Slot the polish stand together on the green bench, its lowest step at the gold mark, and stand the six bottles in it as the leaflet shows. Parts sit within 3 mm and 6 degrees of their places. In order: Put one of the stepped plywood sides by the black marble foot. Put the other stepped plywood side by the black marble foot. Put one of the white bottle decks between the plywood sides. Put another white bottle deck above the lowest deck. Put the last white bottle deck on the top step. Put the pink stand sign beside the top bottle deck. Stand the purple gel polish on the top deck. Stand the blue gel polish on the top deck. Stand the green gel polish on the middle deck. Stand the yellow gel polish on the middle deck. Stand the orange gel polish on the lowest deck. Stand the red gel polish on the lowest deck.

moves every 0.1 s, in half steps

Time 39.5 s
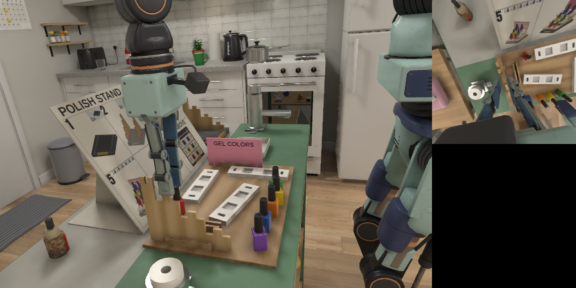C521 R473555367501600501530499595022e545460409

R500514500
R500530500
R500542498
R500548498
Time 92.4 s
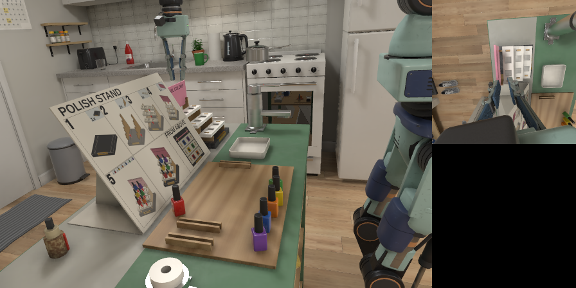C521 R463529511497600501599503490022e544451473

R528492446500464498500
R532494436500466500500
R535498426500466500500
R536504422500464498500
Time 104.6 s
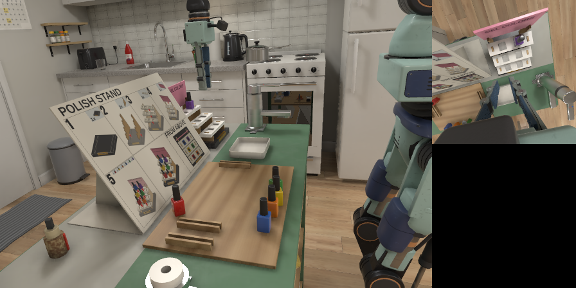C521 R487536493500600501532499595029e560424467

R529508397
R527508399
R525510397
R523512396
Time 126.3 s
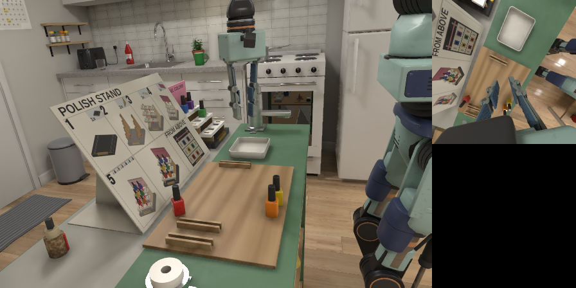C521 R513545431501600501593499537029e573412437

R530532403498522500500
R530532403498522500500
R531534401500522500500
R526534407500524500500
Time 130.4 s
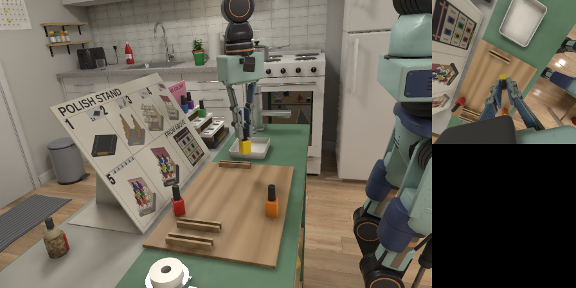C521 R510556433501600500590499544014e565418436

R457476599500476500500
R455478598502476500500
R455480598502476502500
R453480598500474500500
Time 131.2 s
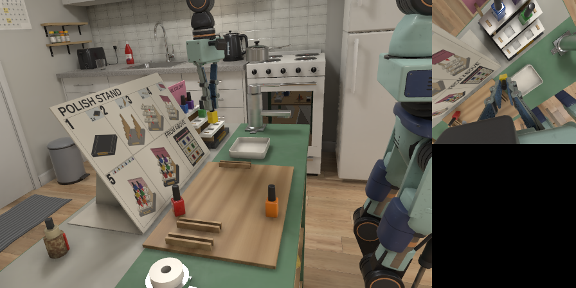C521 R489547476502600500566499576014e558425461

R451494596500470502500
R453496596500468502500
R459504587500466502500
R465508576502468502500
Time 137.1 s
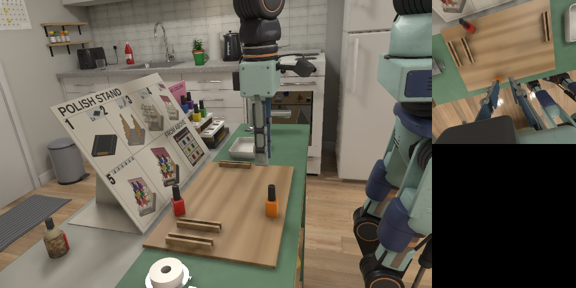C521 R517556393501600501531498595029e566421423

R514528449
R510526463
R505522479
R501520492
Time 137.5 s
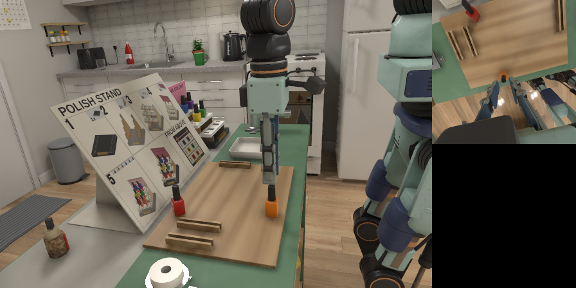C521 R519563384501600501531499595029e564425417

hold
R500502500
hold
hold
R500516500
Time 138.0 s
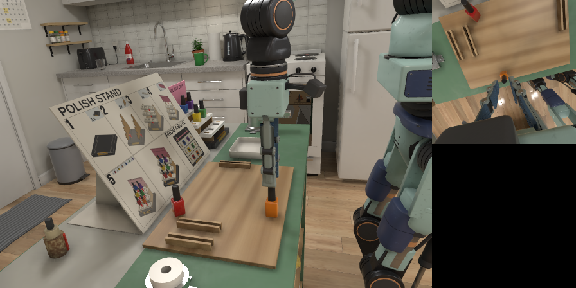C521 R519564384500600501531499595029e564426416

R502530500500498500500
R500534498
R500530498
R500524500
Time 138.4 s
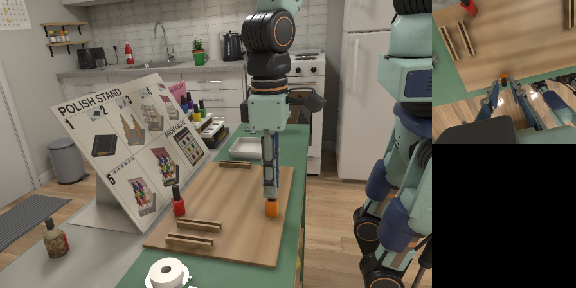C521 R519570384501600501530499595029e561430414

R500518502
hold
R500502500
R500500500500500502479
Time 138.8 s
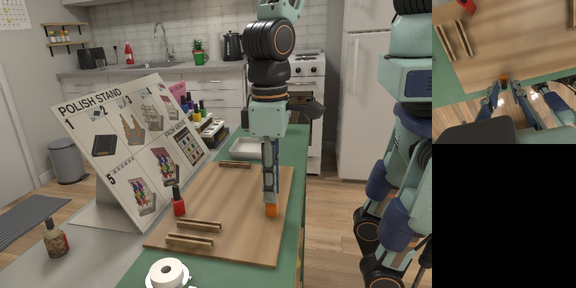C521 R519573384501600501530499595029e560431414

hold
R500500500500500500500
hold
hold
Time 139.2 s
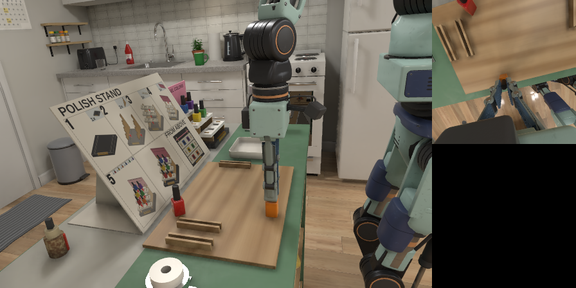C521 R519573384500600501530499595014e560431414

hold
hold
hold
R499482508
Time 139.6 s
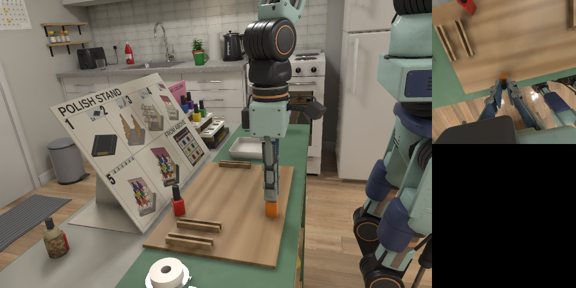C521 R519573384500600501530499595014e560431414

R497464520
R495460550
R490466579
R486470597
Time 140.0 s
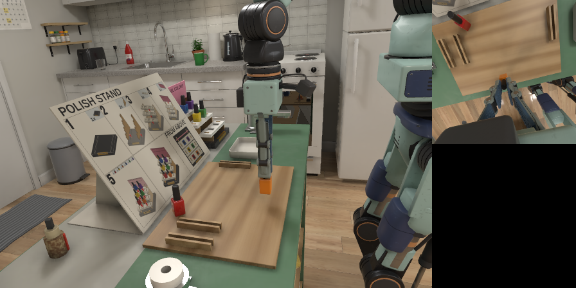C521 R518564397500600500530500595014e562424422

R485472603
R485478605
R483480605
R480482606
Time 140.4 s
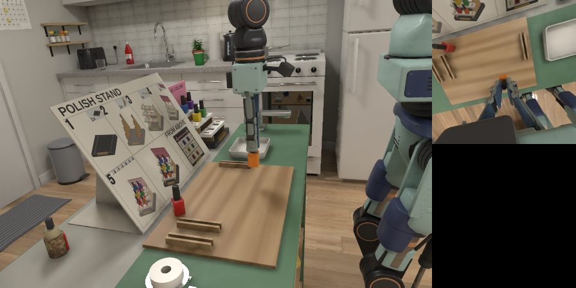C521 R514559420500600500530500595014e563419436

R478484606502502500500
R476484606e501496563
R474484605e501498563
R474486605
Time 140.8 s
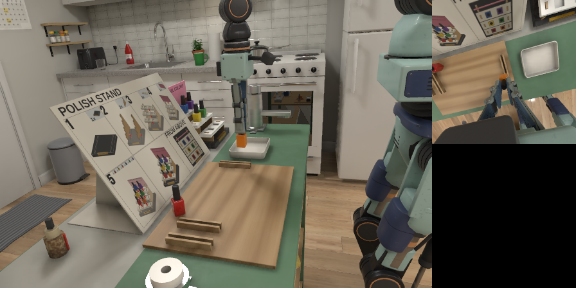C521 R509556444500600500531499595014e564418450

R475488603
R472490605
R472490605
R472492605
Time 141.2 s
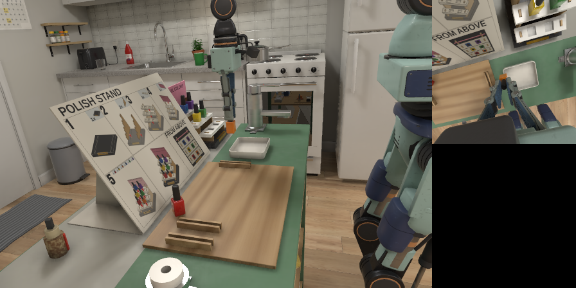C521 R503553467501600500531500595014e563420462

R470494605
R471498603
R470500605502502500500
R472502605
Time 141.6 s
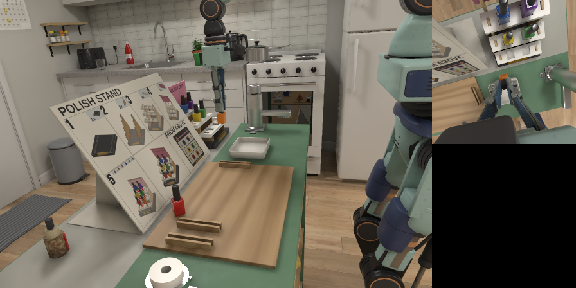C521 R497553490501600500532499595014e561425473

R473506601
R476510592
R480514580
R485518560
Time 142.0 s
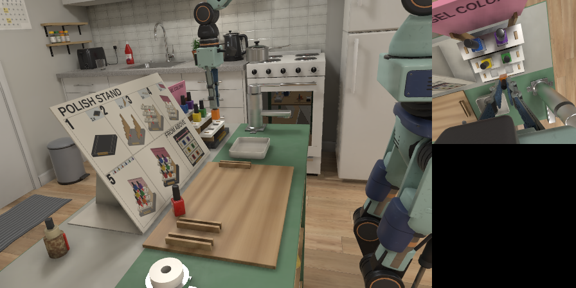C521 R492555508501600500532499595014e558434483

R489522545
R495522523
R499520510500500500500
R498510502
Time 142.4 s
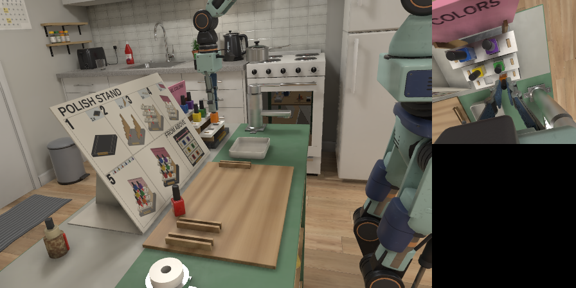C521 R491560514501600500532499595014e556439487

hold
hold
hold
hold
R500504500
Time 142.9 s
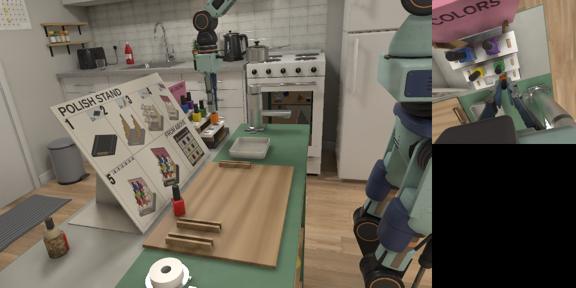C521 R491560514501600500532499595014e556439487

R500506500498502500500
R500508500
R500510500500500500500
R500510498
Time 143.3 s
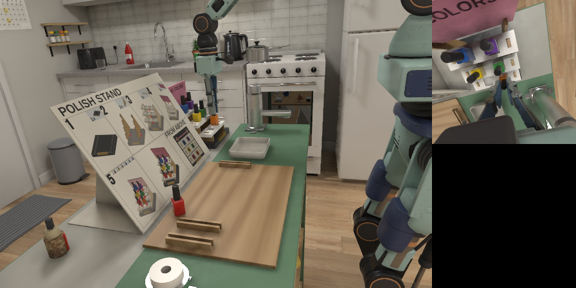C521 R491562514501600500532500595014e556440488

R502510498
R502510500
R500508500
R500504500
hold
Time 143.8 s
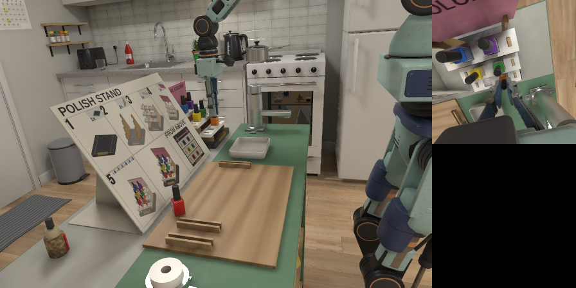C521 R491564514501600500532500595014e555441488

hold
R500504500500500500515
hold
hold
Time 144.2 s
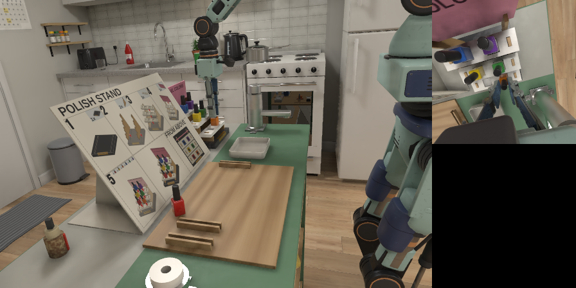C521 R491564514501600500532500595021e555441488

hold
hold
hold
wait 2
R500482498
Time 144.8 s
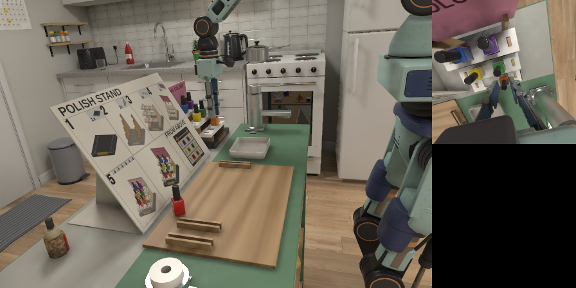C521 R491564514501600500532500595029e555441488

R499460494500498500500
R495438477500492500500
R494428459500484498500
R492430434500480498500
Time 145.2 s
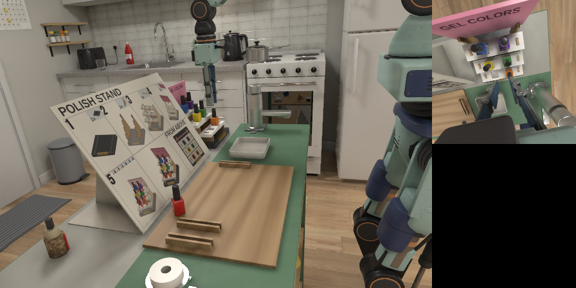C521 R490550507501600500524499597029e558434484

R489440413500480500500
R486454401500480500500
R487470395500480500500
R489484393498482500500
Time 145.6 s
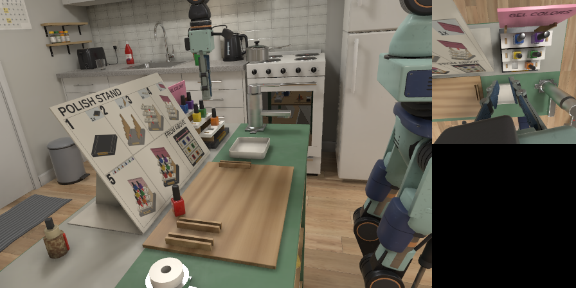C521 R487541485501600501509499600029e561426474

R490492391498482500500
R488500391500482498500
R488506389500484498500
R488510391498484500500
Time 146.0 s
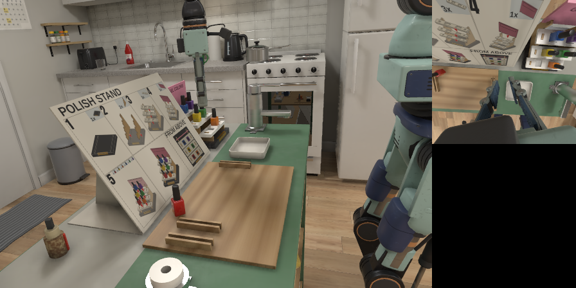C521 R484542461501600501496499600029e558425464

R488514393498484500500
R486518393500486500500
R484520392500486502500
R482522392500486502500e476526460
